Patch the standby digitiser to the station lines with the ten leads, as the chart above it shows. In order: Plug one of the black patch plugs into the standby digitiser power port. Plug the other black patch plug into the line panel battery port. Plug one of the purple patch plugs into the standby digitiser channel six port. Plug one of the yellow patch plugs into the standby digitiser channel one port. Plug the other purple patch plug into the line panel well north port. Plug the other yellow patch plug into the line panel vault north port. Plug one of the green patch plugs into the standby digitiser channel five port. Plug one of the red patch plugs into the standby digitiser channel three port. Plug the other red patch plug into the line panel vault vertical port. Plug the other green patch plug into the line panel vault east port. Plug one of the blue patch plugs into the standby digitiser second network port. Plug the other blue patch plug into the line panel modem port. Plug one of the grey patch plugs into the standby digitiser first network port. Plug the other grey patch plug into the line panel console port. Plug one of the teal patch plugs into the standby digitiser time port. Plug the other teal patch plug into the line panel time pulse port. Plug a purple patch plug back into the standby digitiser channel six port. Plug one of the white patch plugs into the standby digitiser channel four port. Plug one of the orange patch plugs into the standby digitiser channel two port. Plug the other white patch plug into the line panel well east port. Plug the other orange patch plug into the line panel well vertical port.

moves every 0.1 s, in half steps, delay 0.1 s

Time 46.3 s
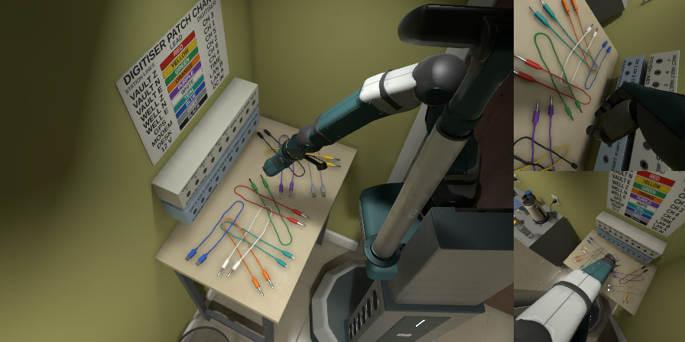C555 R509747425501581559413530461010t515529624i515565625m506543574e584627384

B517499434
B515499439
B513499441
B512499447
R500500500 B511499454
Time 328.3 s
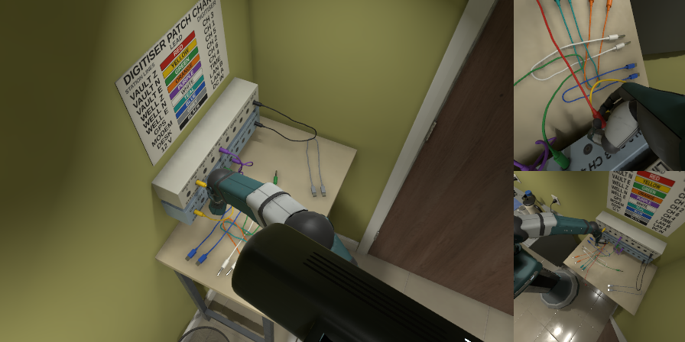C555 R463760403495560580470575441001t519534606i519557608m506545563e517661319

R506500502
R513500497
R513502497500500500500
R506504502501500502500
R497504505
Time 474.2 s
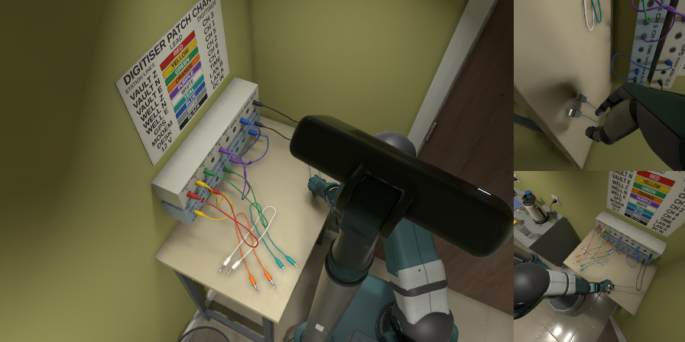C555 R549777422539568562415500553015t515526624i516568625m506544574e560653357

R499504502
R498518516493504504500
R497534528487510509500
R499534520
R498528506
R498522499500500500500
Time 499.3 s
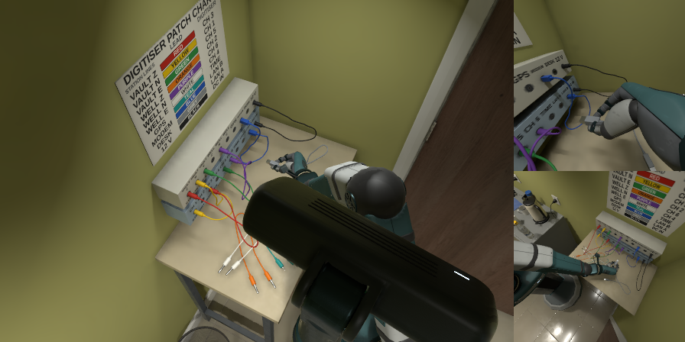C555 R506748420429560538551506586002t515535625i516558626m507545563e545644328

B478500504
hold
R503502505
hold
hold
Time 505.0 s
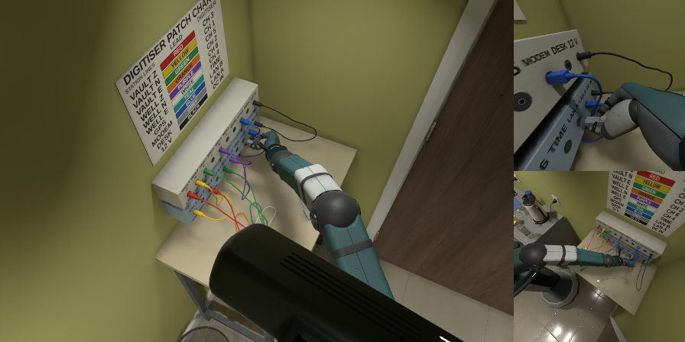C555 R488756453429559538553510584002t513535624i516558626m507546563e534675338

R491500504
hold
Rt505519494i504481493
Rt505522492i504478491
Rt505525490i504475489
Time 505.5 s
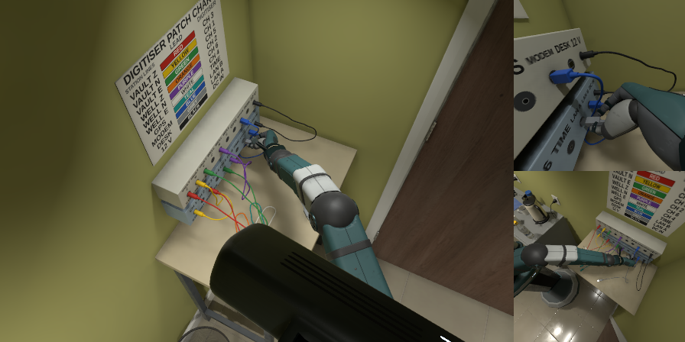C555 R487756454428559537552510585001t512536624i517558626m507546563e534677338

Rt505527488i503471486
Rt506530487i504469485
hold
R498500499t506531486i506468484
R496500501
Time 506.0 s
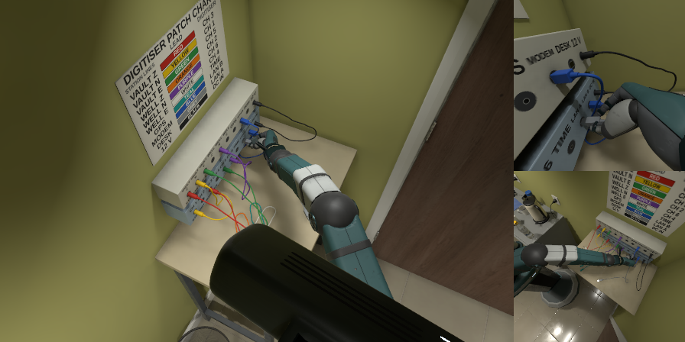C555 R487756454428559537552510585001t512536624i516558626m507546563e533677338

hold
R496500501
hold
hold
R496498499497502503500
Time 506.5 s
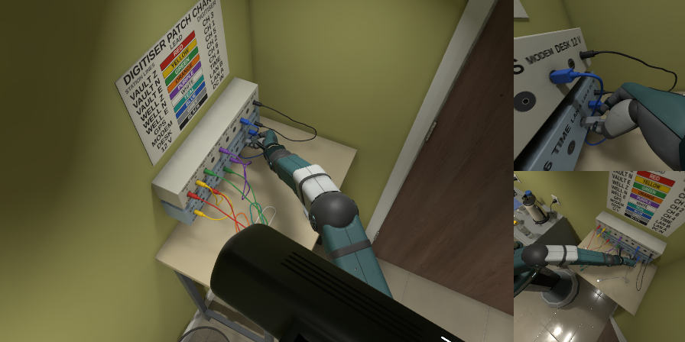C555 R487756454428559537552510585000t512537624i516558626m507546563e533677338

R494498498496504507500
R487498501497502505500
R480498505
R477498509
R475498510502498501500
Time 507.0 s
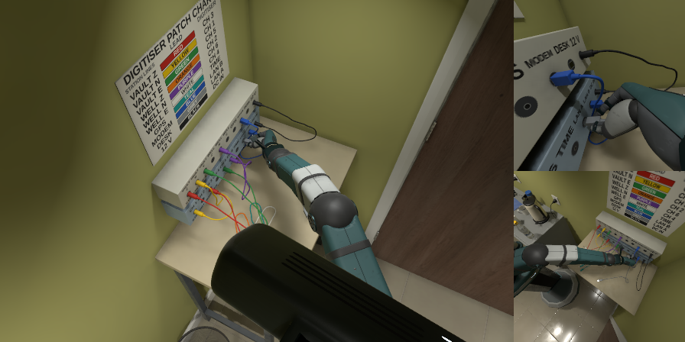C555 R486756454427558537553514583000t511537624i516559626m507546563e533678338

R477500510502498501500
R478502507
hold
hold
hold
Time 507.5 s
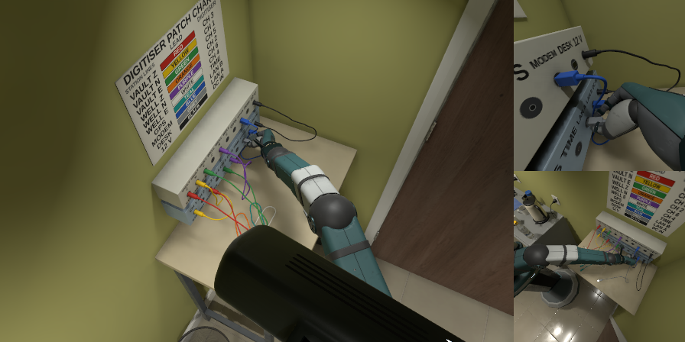C555 R484756455427558536553515584000t508538623i516559626m507546563e532679338

R491500502
R501500498502500501500t509521492i504475489m499500502
R501500498t507506498i501491496m499498507
R500500500500500500500t506494501i499502499m500499507
R500498500t506493501i499504499
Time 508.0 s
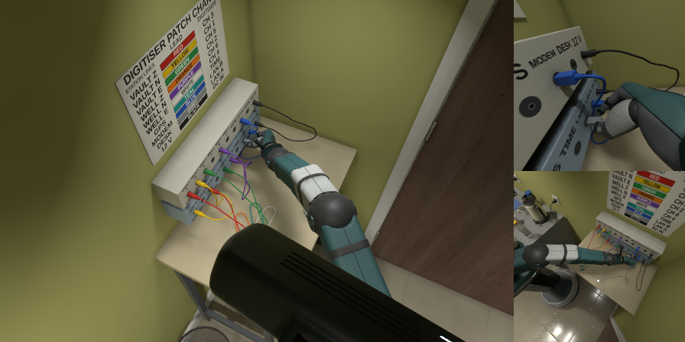C555 R485756454427558537553514583000t510538624i517560626m506545565e533678338

R504500499t506493501i499504500m500500502
R514502493502502501500t503496500m500500502
R522502487t500499500i499501500m500500502
R522502485500502500500t499501500m500500502
R520504487i500499500m500500502
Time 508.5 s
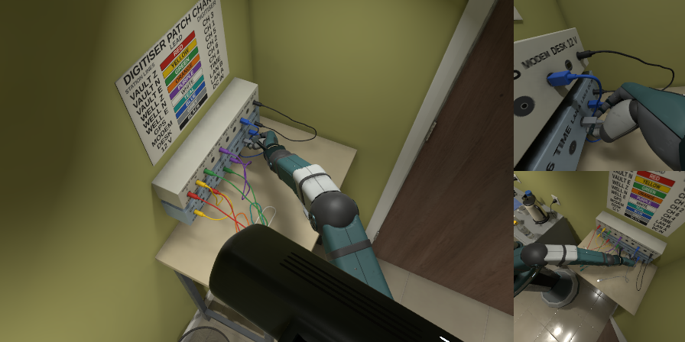C555 R488756453427557538554514583009t516530624i515563626m507544571e534676338

R510502492
Rm500500502
hold
hold
hold
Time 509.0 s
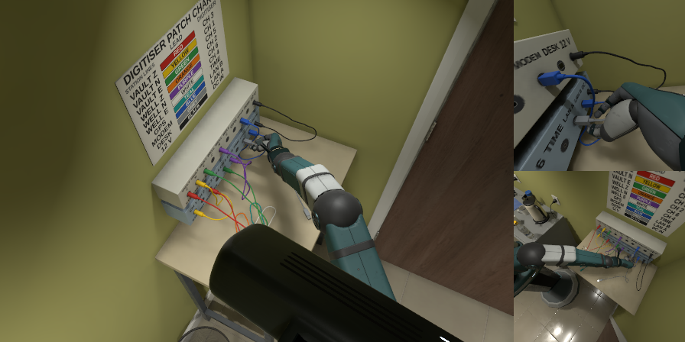C555 R490757451428558538555514582008t515531625i515563626m507544574e535674337

Rt500502500i500498500
Rt500506500i501494500
R500500500500500500500
Rt500506500i501494500
Rt500505500i501494500
R493500502t500505500i501494500
R486500507500498500500t500502499i500497499
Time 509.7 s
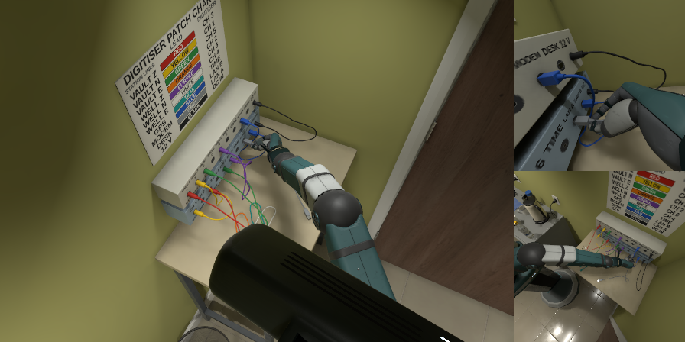C555 R490757451428558538555514582000t515537625i516556626m507544574e535674337

R481500510t501514495i502484494m500499499
R481498510500498500500t504526489i505472488m500500497
R483498508t506533484i507465482
R484500504t506532485m500500497
Rm500500497
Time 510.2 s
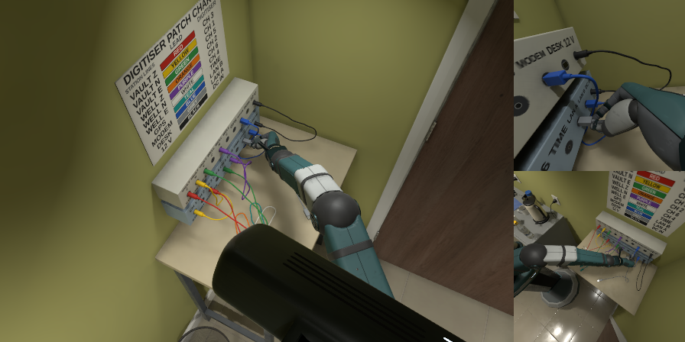C555 R488757453428558537554514583000t512540624i516555627m507544572e534676338

Rm500500497
hold
R494500500t505521490i504476489m500499500
R501500498502500501500t504503497i501495496m500499504
R502500499t503489500i499511500m499500506
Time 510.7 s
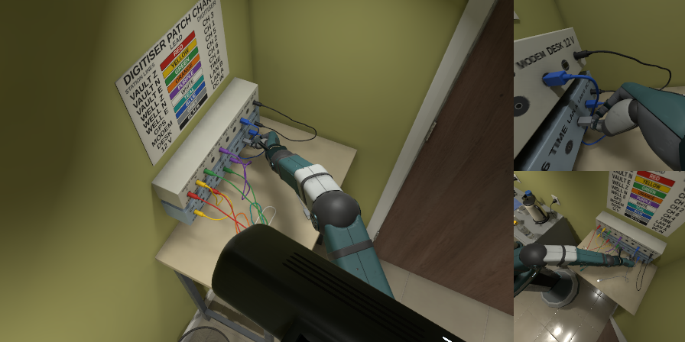C555 R488757453428558538554514583000t513540624i517555627m507543569e534676338

R502498499500500500500t502488501i498513500
R507494496t501487501i498511499
R517488492500502500500t500493500i499504499
R531480483500504500500t500499500i500500499
R543476476500506500500i500499500
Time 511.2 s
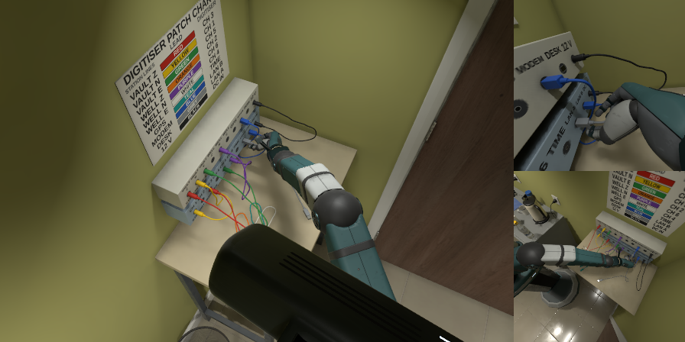C555 R491755451428558539555514582014t515526624i515566625m506544575e535673337

R548474475500506500500
R541476476500504500500
R524486486
R507494496
hold
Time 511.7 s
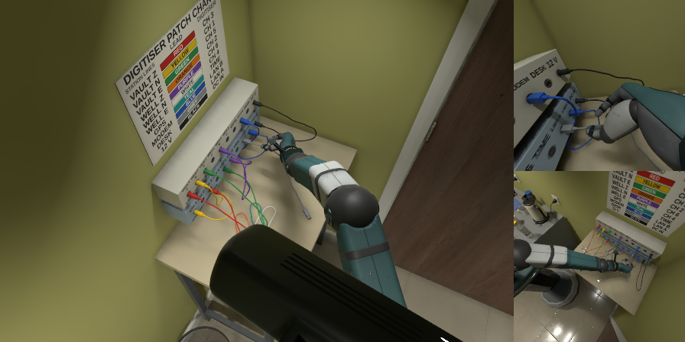C555 R501749446430558542559514580012t515528624i515566625m506544575e540663333

R500500500500500500500
R505498497
R523494483498502499500
R548492465493504496500
R581496449480506489500
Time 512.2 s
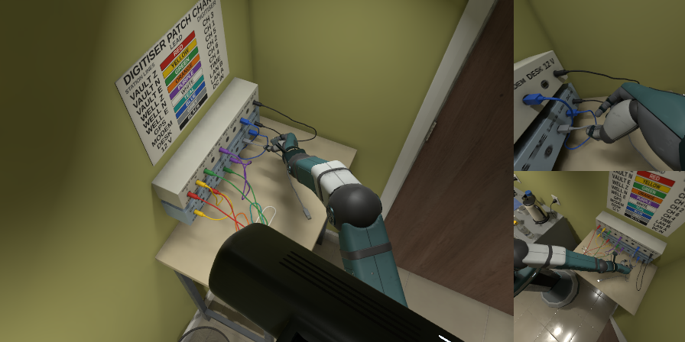C555 R505749444431559542560514579012t515528624i515566625m506544575e540661332

R606506441466504481500
R618522444449500472500
R615534453437494471500
R595532467444492477500
R570524477458492487500
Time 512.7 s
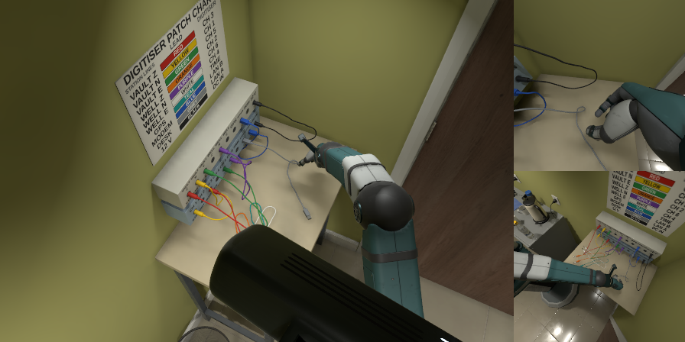C555 R533754429445583513564532570012t515528624i515566625m506544575e551651327

R538512487475496493500
R516504496
hold
hold
hold
hold
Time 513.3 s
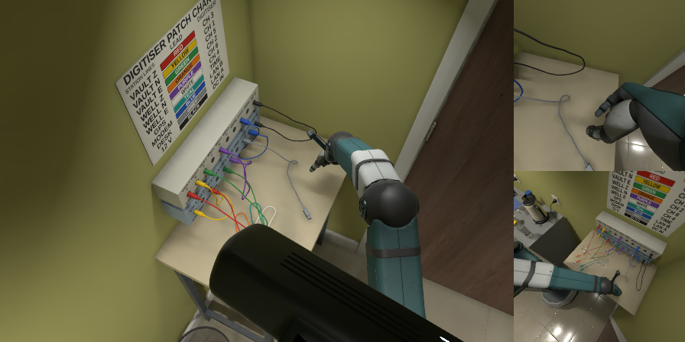C555 R540757426449586499564539566012t515528624i515566625m506544575e554654330

R497500497504484493500t500489500i500511500
R494502490510468486500
R490504483516450479500
R484504475521434468500
R481506470524424463500
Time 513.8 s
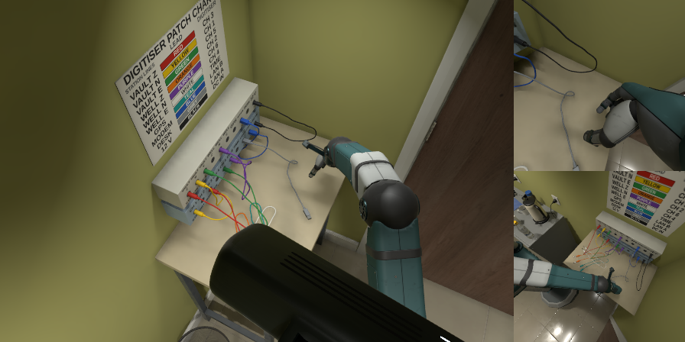C555 R539758423462592493545525585027t515518624i515576625m506544575e554652329

R481508470525424459500
R481510468526424455500
R480512466527426453500
R478516463529428452500
R478520463530430448500
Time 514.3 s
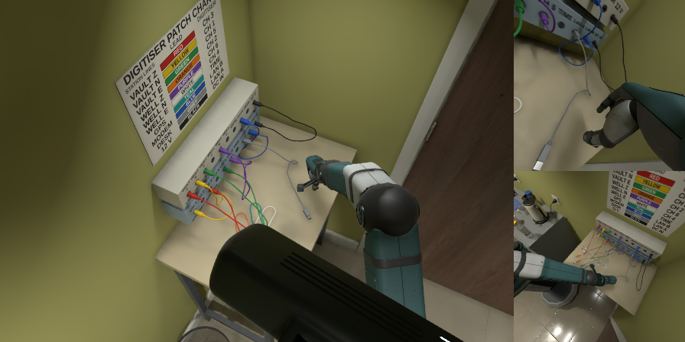C555 R536761415506600506479495598028t515517624i515577625m506544575e551647323

R481530462531432446500
R481540460533436445500
R481552460534442447500
R482562464535450451500
R488554474528464462500
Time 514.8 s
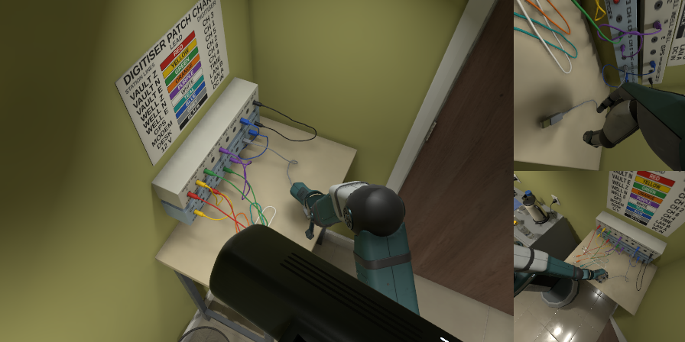C555 R532771406537579549424494565028t515517624i515577625m506544575e546648324

R492540483519476474500
R496522491509488488500
hold
R500500500500500500500
hold
R500502500
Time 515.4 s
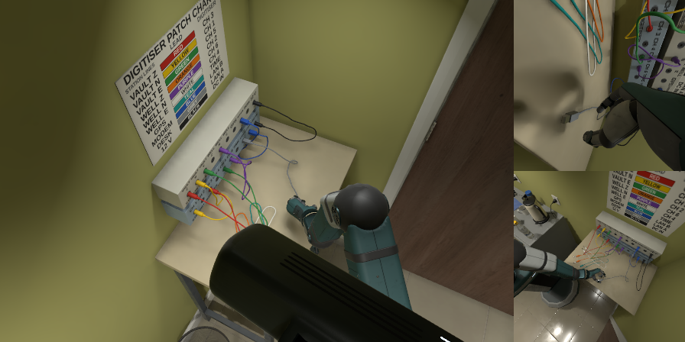C555 R531778403540565564415501552028t515517624i515577625m506544575e542656330

R501518502
R500532506499502502500
R501534504
R500528500
R500522500
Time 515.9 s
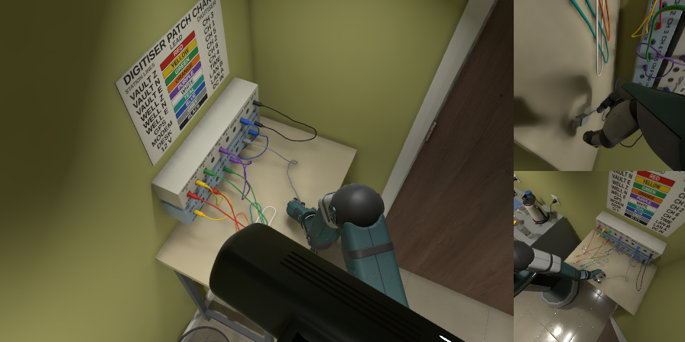C555 R531784404540566564415500553028t515517624i515577625m506544575e542661333

R498520499
R487514495500498500500
R475504492500494500500
R471500491500494500500
R470500490500494500500
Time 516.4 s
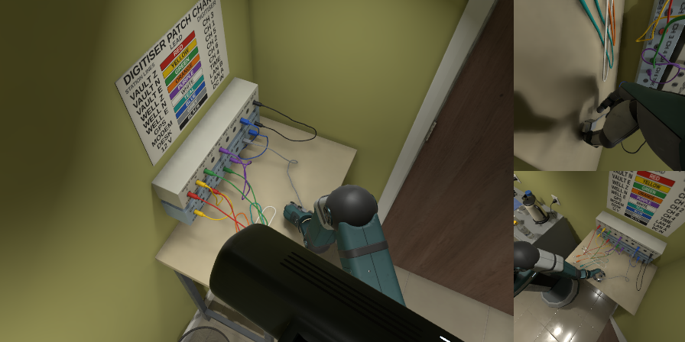C555 R528788403538566565414500551028t515517624i515577625m506544575e540665334

R470500490500494500500
R469498492500494500500
R466498495500494500500
R465500499500494500500
R463500501500492500500
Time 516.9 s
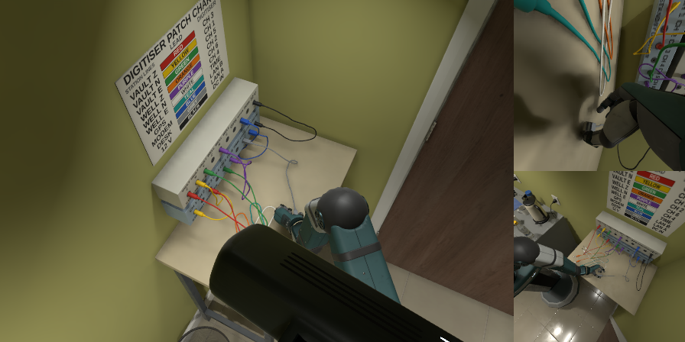C555 R519788401534566567411500546028t515517624i515577625m506544575e535665333

R465500501500494500500
R478500498500496500500
hold
hold
hold
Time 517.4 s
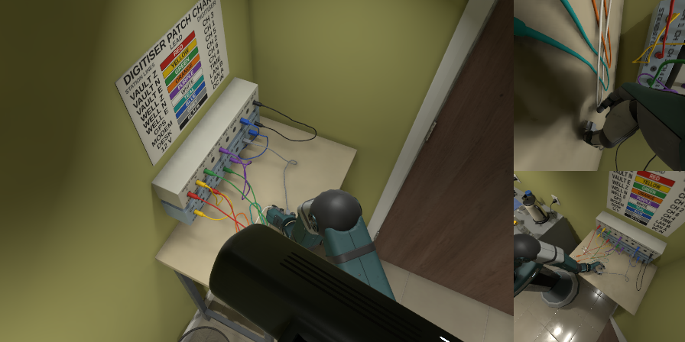C555 R513788401532566568409500542028t515517624i515577625m506544575e532665332

hold
hold
R499500496t500504500i500499500
R498500491502498501500t500506500i500496500
R497502487516492496500t500506500
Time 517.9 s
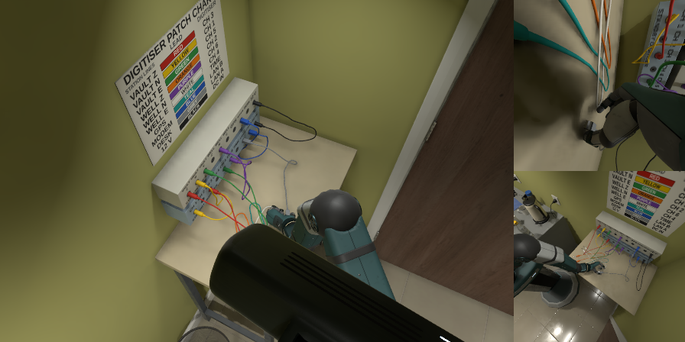C555 R513788400531565569409500542025t515520624i515576625m506544574e532665332

R498506483525488490500t500505500i500496500
R499504487518490492500t500504500i500496500
Rt500504500i500496500
Rt500504500i500496500
R502500501500500500500t500504500i500496500
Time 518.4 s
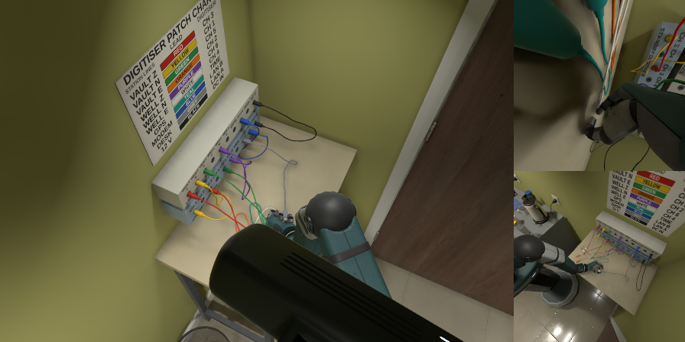C555 R512788398530555578407499536017t515526624i515571625m506544574e530669334

Rt500504500i500496500
Rt500504500i500496500
R500500500t500504500i500496500
Rt500504500i500496500
Rt500504500i500496500
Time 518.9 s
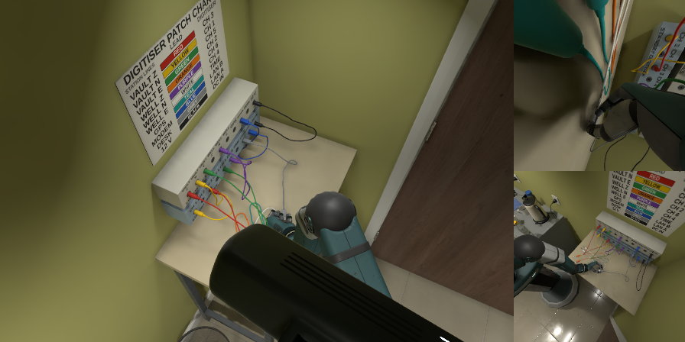C555 R512788398530555578407499536008t516531625i516566625m506544574e530669334

Rt500504500i500495500
Rt500504500i500495500
Ri500497500
Rt500504499i500497499m500500499
Rt500507497i501493497m501500497
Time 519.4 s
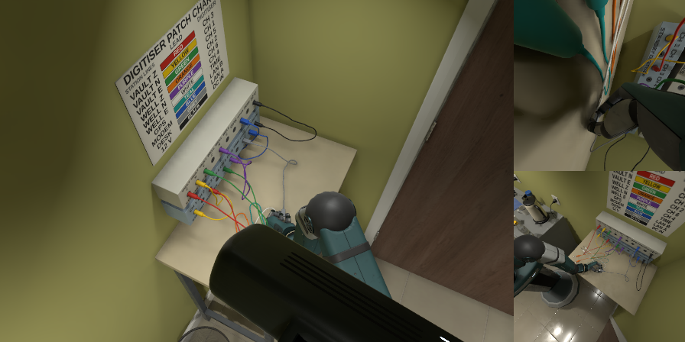C555 R512788398530555578407499536003t516535625i516562626m506544574e530669334

Rt500510496i501490496
Rm500500497
Rt500510497i501490497m500500497
Rm500500497
Rm500500497
Rt501509497m500500497
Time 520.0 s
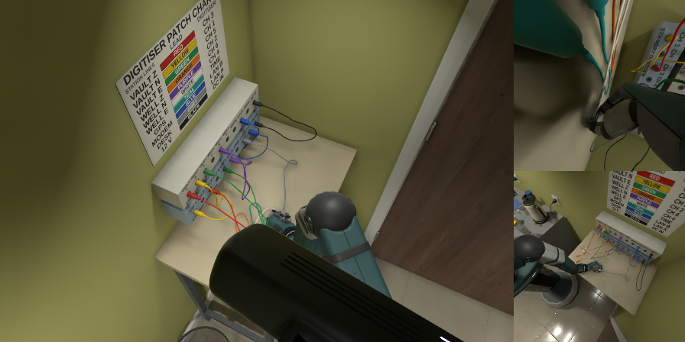C555 R512788398530555578407499536001t515537624i515561625m506544570e530669334

hold
R500500500498502501500m500500497
R503498505483508508500
R506494510469516515500m500500497
R508494510464520518500
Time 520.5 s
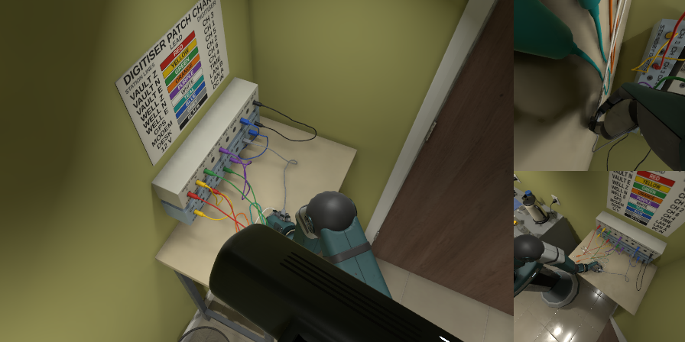C555 R513788399531562572408499540001t516537624i515562625m507544565e532665332

R510496511464524518500
R509496513466526520500m500501499
R509496513470528521500
R509498513472530522500
R509498513472532522500
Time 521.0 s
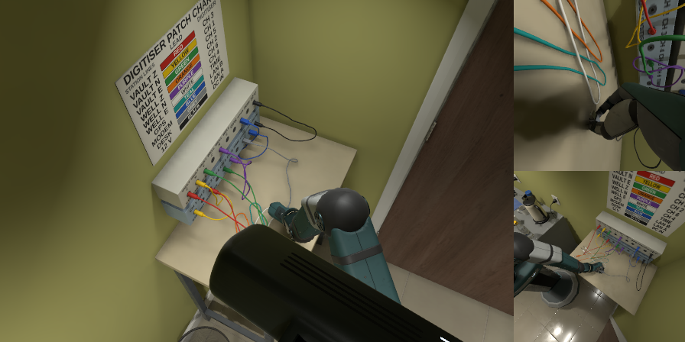C555 R515788400531584544419499559001t515537624i515562625m507545563e535660330

R510498511476534523500
R510500511479536524500
R512500511481538524500
R514500510483538525500
R514502510486538523500
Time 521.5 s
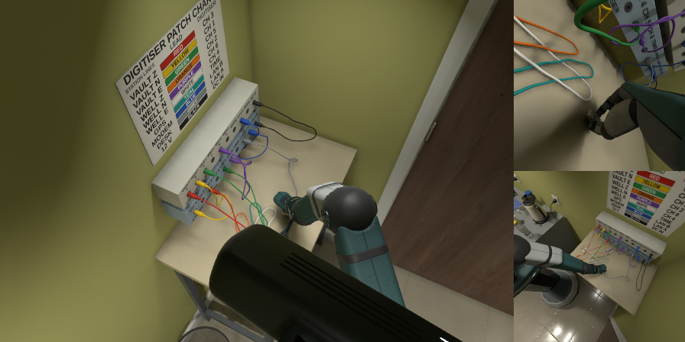C555 R517787403518598512447499585001t515537624i515561625m507545563e539659331

R512502509490538524500
R513502507491540527500
R515502506491540527500
R515502506493538525500
R515504506497538526500
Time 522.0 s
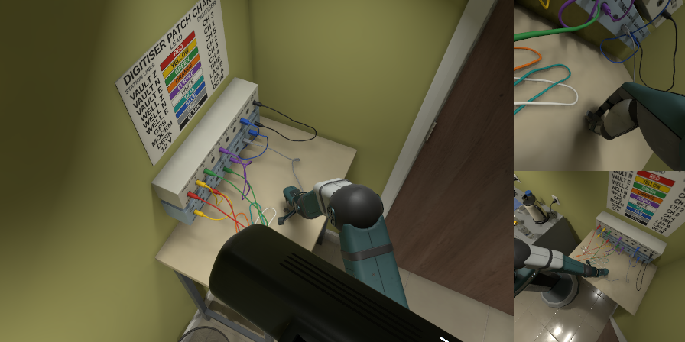C555 R519787404498600500478500598001t515537624i515561625m507545563e541660332

R515504506499540527500
R514502504501538529500
R514504502505538528500
R514504502507536529500
R514506502507534531500
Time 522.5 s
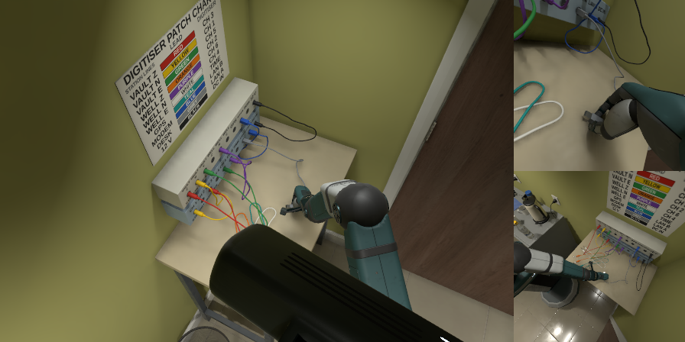C555 R522787405473596505515499599001t515537624i515561625m507545563e544661333

R514506502508534531500
R513506499513532530500
R512508501517528531500
R512508501519528532500
R513510499518526534500
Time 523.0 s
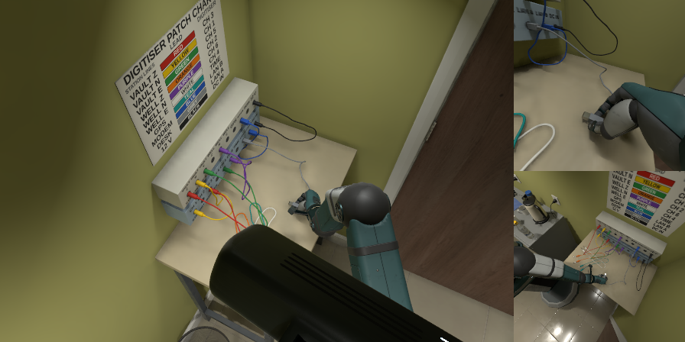C555 R524788407450583526545499589001t516537624i516561625m507545563e545664335

R511510499521522532500
R510510501525520531500
R510510501527518532500
R510510501525516531500
R506508500515508521500
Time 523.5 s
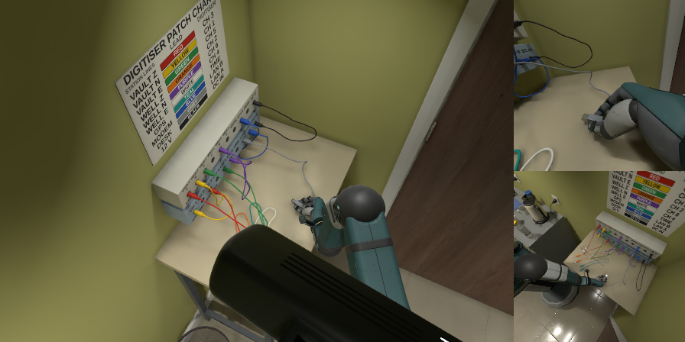C555 R527788408436557552563500578001t516536624i516560625m507545563e546675340

hold
hold
hold
hold
Rt499509498
hold
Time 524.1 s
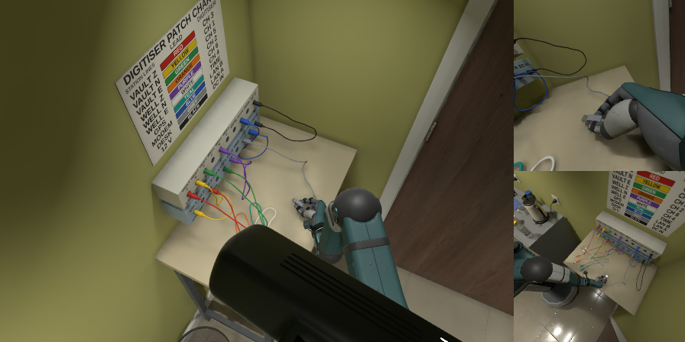C555 R527788408433547558566501575001t516536624i516560625m507545563e546679342

hold
hold
Rt500517493i503484494m500500501
Rt501527488i505475489
Rt501529486i505473487
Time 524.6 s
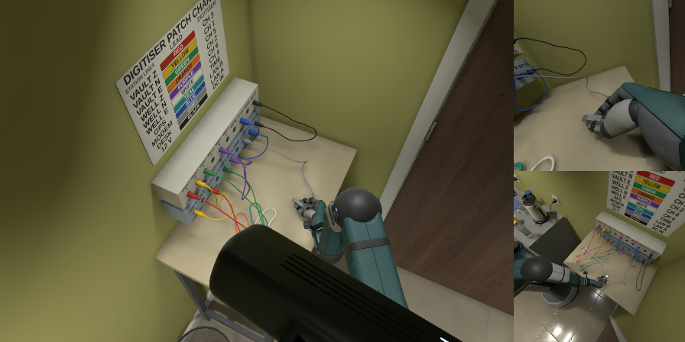C555 R527788408433547558566501575001t516537624i516560625m507545563e546679342

Rm500500499
Ri505473487
Ri505472487
hold
hold
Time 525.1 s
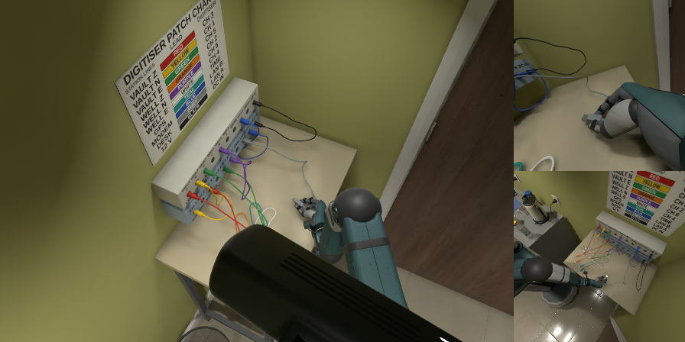C555 R527789408433547558566501575000t516538624i516560625m507545563e546679342

hold
R500494500
R500484500
R501464504
R501444511500500500500
